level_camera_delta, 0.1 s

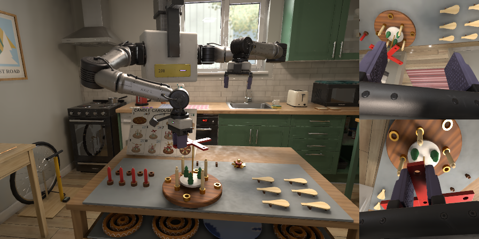R -3 273 750, 0 100 0, -51 0 86, 21. L 260 73 947, -7 99 -8, 90 3 -43, 90. Base. Camera 1360, 0 23 97, 100 1 0

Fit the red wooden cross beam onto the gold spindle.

R501503499500500500490 L500500500
